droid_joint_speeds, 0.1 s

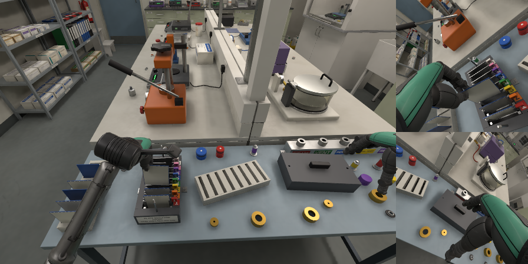R joints 43 115 -60 127 80 -34 27, 360 -424 277, 0 1 -100, 100 0 0, 96, tips 15 -12 123, 21 106 124, 4 106 125, -13 107 122, -28 104 102. L joints 9 14 -23 123 -4 -91 26, 446 137 203, 6 6 -100, -100 -4 -6, 0, tips 15 -42 124, 24 -53 126, 7 -54 125, -10 -43 56, -22 -42 51. Torso joints 441. Base. Head -2 41. Camera 85 -2 648, 75 -3 -66, -4 -100 0

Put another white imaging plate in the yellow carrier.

[0.00, 0.00, 0.01, 0.02, -0.02, -0.01, 0.03, 0.00, 0.000, 0.000, 0.000, 0.000, 0.000, 0.000, 0.000, 0.000, 0.000, 0.000, 0.000, 0.000, 0.000, 0.000, 0.000, -0.07, 0.01, 0.00, 0.00, -0.06, 0.09, 0.06, 1.00, 0.000, 0.000, 0.000, 0.000, 0.000, 0.000, 0.000, 0.000, 0.000, 0.000, 0.000, 0.000, 0.000, 0.000, 0.000, 0.000, 0.000, 0.000, 0.00, 0.00, 0.00]
